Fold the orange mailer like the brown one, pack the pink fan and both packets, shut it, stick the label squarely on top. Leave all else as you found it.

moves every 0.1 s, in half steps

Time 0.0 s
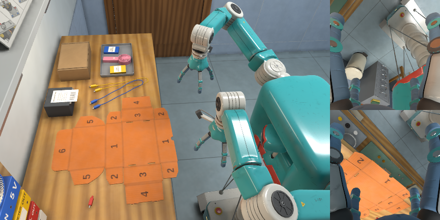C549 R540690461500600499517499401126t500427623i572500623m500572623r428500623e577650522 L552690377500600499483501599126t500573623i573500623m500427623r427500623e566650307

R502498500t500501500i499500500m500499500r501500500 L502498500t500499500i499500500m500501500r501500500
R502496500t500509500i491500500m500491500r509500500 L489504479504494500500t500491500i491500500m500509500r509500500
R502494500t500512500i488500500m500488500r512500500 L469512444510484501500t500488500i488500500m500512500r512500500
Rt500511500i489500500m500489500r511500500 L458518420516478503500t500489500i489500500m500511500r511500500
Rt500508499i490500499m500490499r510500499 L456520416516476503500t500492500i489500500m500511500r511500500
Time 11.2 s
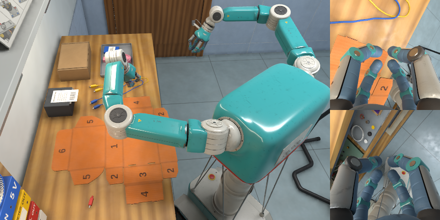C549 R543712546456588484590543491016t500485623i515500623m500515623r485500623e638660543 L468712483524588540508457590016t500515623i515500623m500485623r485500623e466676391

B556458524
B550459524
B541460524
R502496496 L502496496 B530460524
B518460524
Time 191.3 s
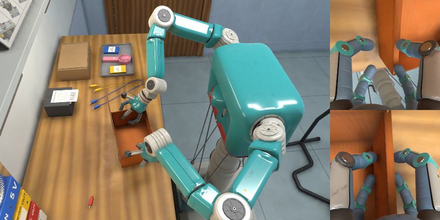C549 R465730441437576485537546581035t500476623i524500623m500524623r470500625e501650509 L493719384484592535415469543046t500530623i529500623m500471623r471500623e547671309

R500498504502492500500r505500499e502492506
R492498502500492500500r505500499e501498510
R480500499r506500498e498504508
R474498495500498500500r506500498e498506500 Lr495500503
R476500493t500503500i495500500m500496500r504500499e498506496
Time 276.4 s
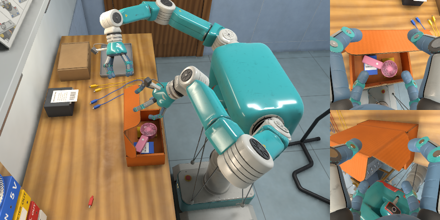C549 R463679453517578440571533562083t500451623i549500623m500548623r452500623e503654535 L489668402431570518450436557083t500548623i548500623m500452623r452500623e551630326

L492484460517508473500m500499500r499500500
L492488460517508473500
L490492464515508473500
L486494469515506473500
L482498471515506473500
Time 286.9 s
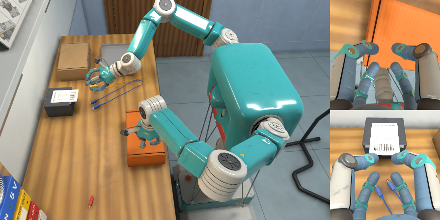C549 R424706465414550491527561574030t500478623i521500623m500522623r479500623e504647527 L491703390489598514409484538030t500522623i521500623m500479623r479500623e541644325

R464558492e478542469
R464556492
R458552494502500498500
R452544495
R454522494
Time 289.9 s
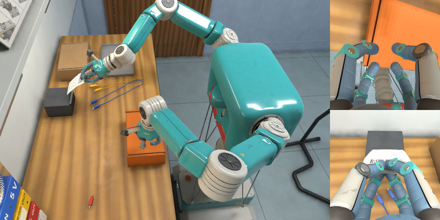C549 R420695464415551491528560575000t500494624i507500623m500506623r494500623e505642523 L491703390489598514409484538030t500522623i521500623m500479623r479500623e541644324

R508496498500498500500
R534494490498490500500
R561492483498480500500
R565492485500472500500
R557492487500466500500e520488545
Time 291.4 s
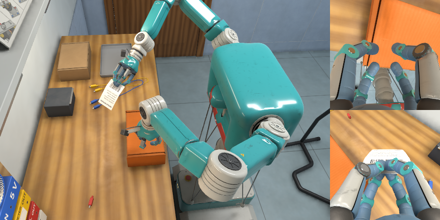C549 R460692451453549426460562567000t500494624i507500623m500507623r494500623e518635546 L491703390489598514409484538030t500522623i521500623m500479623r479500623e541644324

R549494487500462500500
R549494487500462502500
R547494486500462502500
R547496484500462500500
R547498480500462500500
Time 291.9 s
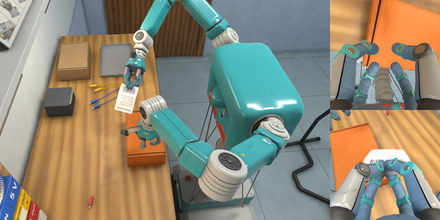C549 R474691447482548414438562548000t500494624i507500623m500507623r494500623e521629543 L491703390489598514409484538030t500522623i521500623m500479623r479500623e541644324

R547500476498462500500
R543504472498464500500
R538508468500464500500m499485491r517500490
R536516452500468500500
R533526434500476500500e461528452
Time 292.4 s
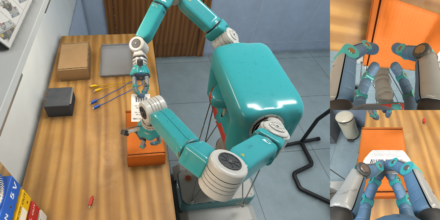C549 R484693438508547412426562527000t500494624i507500623m500507623r494500623e515630534 L491703390489598514409484538030t500522623i521500623m500479623r479500623e541644324

R524538421498486500500e457538446
R516542417e459540442
R511526445e474528461
Rt500517489m499485491
Rm499485491
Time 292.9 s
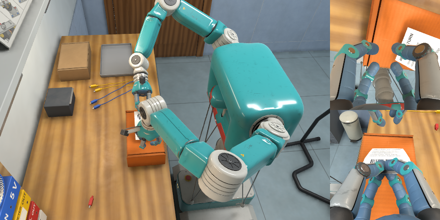C549 R488702422514547413425562522000t500494624i507500623m500507623r494500624e507638523 L491703390489598514409484538030t500522623i521500623m500479623r479500623e541644324

R502496502m499485491
R500502500m499485491
R500520506m499485491
R501540514500502500500
R501546516502502500500
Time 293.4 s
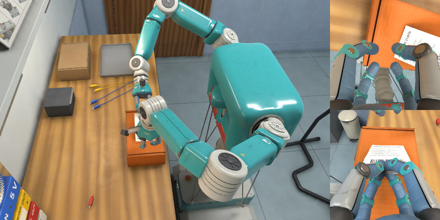C549 R487708424513547413425562523000t500494624i507500623m500507623r493500624e506641525 L491703390489598514409484538030t500522623i521500623m500479623r479500623e541644324

R501542512504500502500
R500534508506500502500
R500526506
R502512504502500500500
R502502502
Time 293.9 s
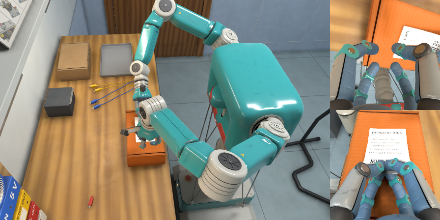C549 R487715426513550414425561524000t500494624i507500623m500507623r493500624e504646525 L491703390489598514409484538030t500522623i521500623m500479623r479500623e541644324

hold
hold
L496514538494494494500
L492534575489488489500
Rt500518488m499485491 L490552581487486485500
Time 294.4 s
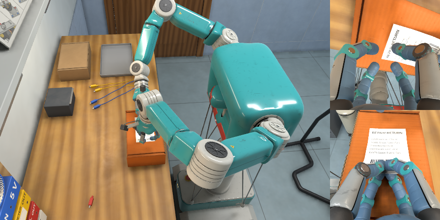C549 R487715426513550414425561524000t500494624i507500623m500507623r493500624e504646525 L490708400494599508406492533030t500522623i521500623m500479623r479500623e534644333

Rm499485491 L493560562487486487500
Rm499485491 L498546534492492492500
Rt500514492i487500492m499489494r513500493 L501526512
R502496498t500505498i495500498m500496498r504500498 L502514502
Rt500499500i501500500m500501500r499500500 L504510498e500500500
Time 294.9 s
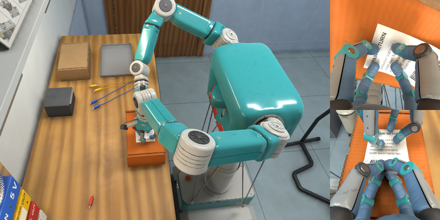C549 R487715426513550414425561525001t500494624i507500623m500508624r493500624e504645525 L489718406499600503404498528030t500522623i521500623m500479623r479500623e525648344

R502498498t500498500i502500500m500502500r498500500 L502508500
R502498498t500497499i503500499m500503499r497500499 Li501500501
R502498496t500496499i504500499m500504499r495500499
R500496496t500487499i511500500m500512500r487500500 Li502500501
R500494498t500482499i518500500m500520499r477500499 Lr499500501
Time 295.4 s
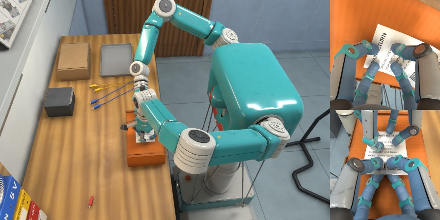C549 R487715425513550414425561525012t500487624i512500623m500513623r490500622e504646524 L489718407498600503404498528030t500522623i521500623m500479623r479500623e526648344

R502494498i514500500m500515500r476500499
R506494498t500492500i509500500m500508500r478500499
R506492500t500498500r483500500 Li503500502
R504492500 Lm500499500
R504494500r491500501 Li504500502
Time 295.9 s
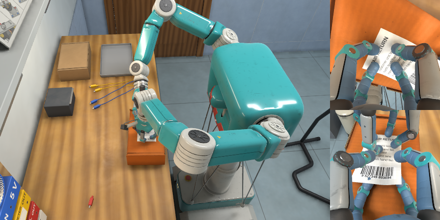C549 R487714425512550414425561525040t500473623i526500623m500526623r468500621e504645523 L489718407499600503404498529029t500521623i520500623m500478623r479500623e526648344

Rr494500502 Lt500501500
Rr496500502 Li505500502r499500500
R504496500r498500503
Rr499500503 Li506500502
Rr500500502 L502504498m500500501
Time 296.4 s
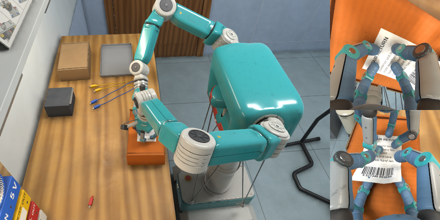C549 R487714425513550414425561525040t500473623i526500623m500527623r467500623e504644523 L489718407498600503404498528030t500521623i520500622m500478623r478500623e526648344

Rr501500502 L502508498i507500502
Rr502500501 L502512498t500501501i507500503
R500498504r503500501
R499498510r505500499 Li508500503
R497496518 Lt500502501
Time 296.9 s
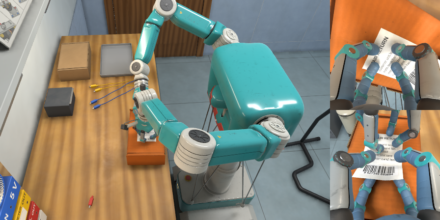C549 R487713426513550414425561524040t500473623i526500623m500527623r471500624e504644524 L489718407498600503404497528030t500521623i520500622m500478623r478500623e526648344

R495492524r503500499
R494484534 Li509500503
R492480540
R493484528
Li510500504
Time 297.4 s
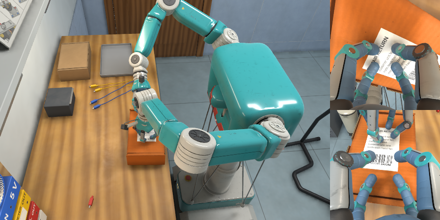C549 R486710434513550414425561524040t500473623i526500623m500527623r473500623e507641530 L489718407498600503404497528030t500521623i520500622m500478623r478500623e526648344

R500498500
Li511500504
hold
hold
R498500500 Li512500504
hold
hold
Li513500504
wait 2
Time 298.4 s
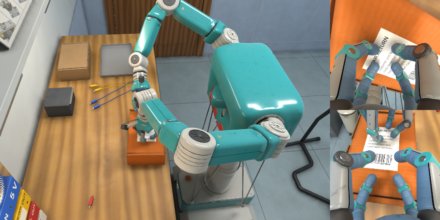C549 R485710434513550414425561524040t500473623i526500623m500527623r473500623e507641530 L489718407498600503404497528030t500521623i520500623m500479623r478500623e526648344

R497470526496500500500t500497500i503500500m500503500r498500499 L502502498i514500504
R495444554492500498500 L502490498t500503501
R494448576488500499500i503500500r498500500 L506478504500508500500t500502500
R496464586488498499500 L509472518502516500500t500499500i505500501
R497472594488498497500 L505480556502512500500t500498499i493500498m500500499
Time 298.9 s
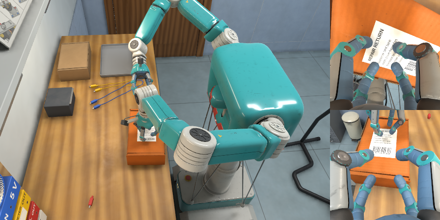C549 R484701449513543411425563519045t500470623i529500623m500529623r471500623e515638543 L490715408499600503406498534032t500524624i532500626m500478624r478500623e526647345

R499478588490500497500 L501494588i490500497
R499488554494500498500 L500508572i491500497
R501494516 L500518534
L500524508
L502524502
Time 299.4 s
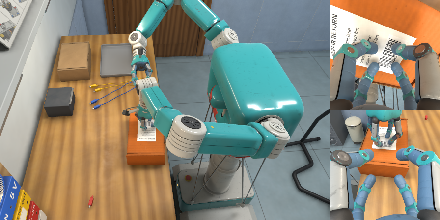C549 R484698461514538409426565516045t500470623i530500623m500529623r470500623e520638552 L490718422499600503407498536030t500522623i522500622m500478623r478500623e521649356

hold
L504510502500502500500i500500501
hold
L502508500m500500501
L502498500t500498499i498500500m500503499r504500498
L502486500500502498500t500497499i496500499m500505499r507500498
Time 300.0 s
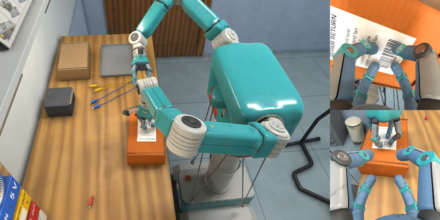C549 R484698461514538409426565516045t500470623i530500623m500529623r470500623e520638552 L490718422498600503407497536030t500522623i522500622m500479623r478500623e521649357

L502478496496514502500t500501500i501500500m500500499r501500499
L503476490492526506500t500511501i511500501m500489501r489500501
L504484492492530506500t500517501i517500501m500482501r481500501
L502490498498532502500t500515501i515500501m500483501r483500501
L502494500500532500500
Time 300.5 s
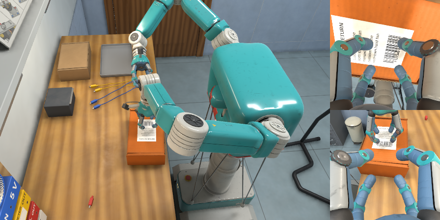C549 R484698461514538409426565516045t500470623i530500623m500529623r470500623e520638552 L490715421496600499415497553049t500532623i531500623m500470623r470500623e522647356

L502498500500530500500t500503500m500495500
L502498500500520502500
L502498500500510502500
hold
L502502500e500496504
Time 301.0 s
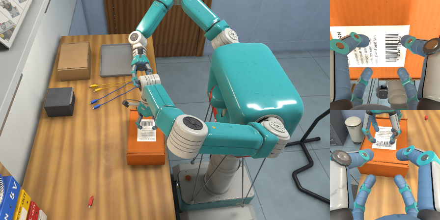C549 R484698461514538409426566516045t500470623i530500623m500529623r470500623e520638552 L490715421495600500427496569062t500537623i537500623m500462623r463500623e522648355

L502508500
L502514502
L502520502
L502522500
L502514500
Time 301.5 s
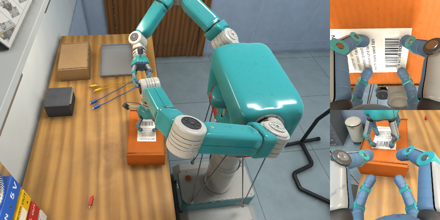C549 R484698461514538409426566516045t500470623i530500623m500529623r470500623e520638552 L490718421495600500427496569062t500537623i537500623m500462623r463500623e521649356

hold
Lm500500501
L502508498i501500500
L502498498500500500500r499500501
L502486498
L502476494m500499501
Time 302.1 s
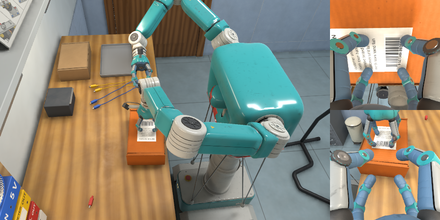C549 R483698461514538409426566516045t500470623i530500623m500529623r470500623e520638552 L490718421496600500427497569062t500537623i538500623m500462623r462500623e521649356

L503474486
L504484462
L503494442r501500500
L504506454
L503516478
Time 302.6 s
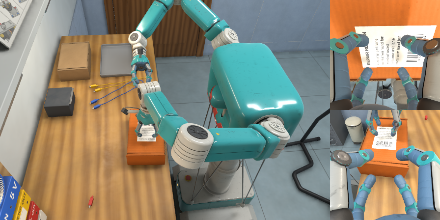C549 R484698461514538409426566516045t500470623i530500623m500529623r470500623e520638552 L490715412495600500427496569062t500537623i538500623m500462624r462500624e524648347

L502522494
L502524500
L502514500
L502512500
hold
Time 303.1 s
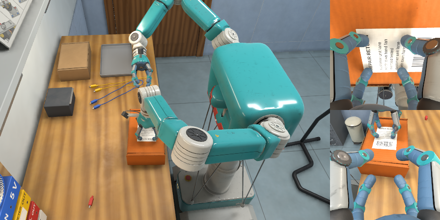C549 R484698461514538408426565516045t500470623i530500623m500529623r470500623e520638552 L490718410495600500427497569062t500537623i538500623m500462623r462500623e524649346

hold
L502508500
L502506500m500501501
L498504498500496502500
L492504498500494502500
L484504497500494502500
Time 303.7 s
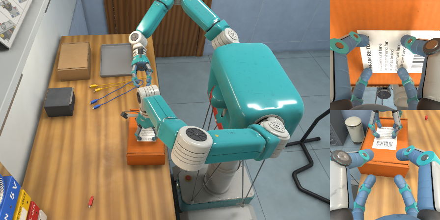C549 R484698461514538409426565516045t500470623i530500623m500529623r470500623e520638552 L489718410496600500426497567063t500537623i538500623m500461623r462500623e524649347

L480506497500492500500
L482506497500492500500
L484506497500494502500
L488506499500496502500m500503500
L494504498
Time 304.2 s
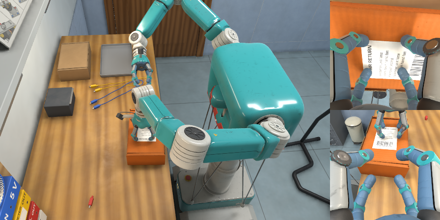C549 R484698461514538409426565516045t500470623i530500623m500529623r470500623e520638552 L486718410497600499422498563064t500537623i538500623m500460623r462500623e523650348

L496498498m500504500
L498488498
L500476500m500503500
L504462498500500504500t500496500i496500500m500505500r504500500
L505440484505496510500t500495500i495500500m500505500r505500500
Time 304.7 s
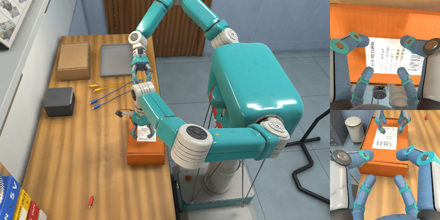C549 R484698461514538409426566516045t500470623i530500623m500529623r470500623e520638552 L486712409494600500422496562057t500536623i536500623m500465623r464500623e524648347

L510424463509492514500t500495500i495500500r505500500e543456450
L517434437511490515500t500497499m500504499r504500499
L522452419511490517500t500494498i491500498m500509497r509500497
L523462411511492517500t500499500i499500500m500499500r501500500
L525466409509492518500t500501501m500498501
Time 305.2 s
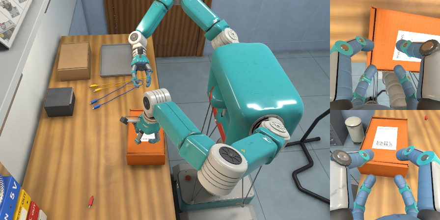C549 R484698461514538409426566516045t500470623i530500623m500529623r470500623e520638552 L490698389478597509419477554045t500530622i530500623m500471622r471500622e540641327

L525466409509492518500
L524470415509492516500
L515482447507494510500
hold
hold
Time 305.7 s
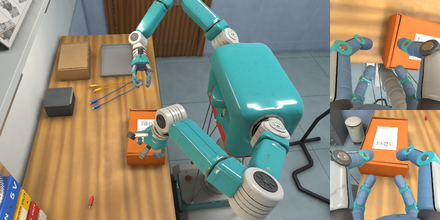C549 R484698461514538409426566516045t500470623i530500623m500529623r470500623e520638552 L493693375468594513419466548050t500532623i532500623m500469623r469500623e557643312

hold
hold
L502496500
hold
hold
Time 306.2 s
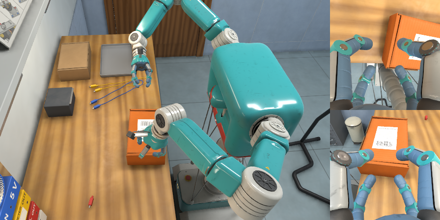C549 R484698461514538409426566516045t500470623i530500623m500529623r470500623e520638552 L493693375468594513419466548050t500532623i532500623m500469623r469500623e557643312

hold
hold
hold
hold
hold
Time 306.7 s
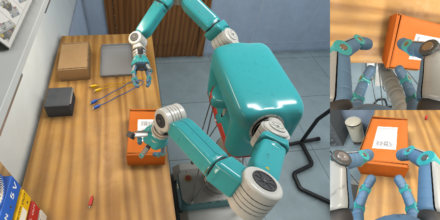C549 R484698461514538409426566516045t500470623i530500623m500529623r470500623e520638552 L493693375468594513419466548050t500532623i532500623m500469623r469500623e557643312

done
